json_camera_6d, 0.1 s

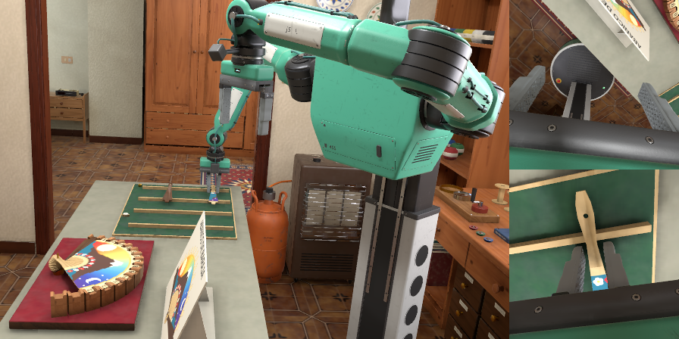R -158 76 2060, -9 96 28, 99 6 10, 23. L -23 -95 1100, -7 96 27, -66 -25 70, 110. Base. Camera 672, 7 -96 -27
{"right": {"position": [-0.158, 0.076, 2.060], "rotation": [-0.079, -0.285, 0.955, 0.993, 0.060, 0.100], "gripper": 0.023}, "left": {"position": [-0.023, -0.095, 1.100], "rotation": [-0.744, 0.132, -0.655, -0.664, -0.250, 0.705], "gripper": 0.110}, "base": [0.000, 0.000, 0.000]}

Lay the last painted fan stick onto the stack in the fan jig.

{"right": {"position": [-0.158, 0.076, 2.060], "rotation": [-0.080, -0.285, 0.955, 0.993, 0.059, 0.101], "gripper": 0.000}, "left": {"position": [-0.023, -0.094, 1.100], "rotation": [-0.744, 0.132, -0.655, -0.664, -0.251, 0.704], "gripper": 0.110}, "base": [0.000, 0.000, 0.000]}
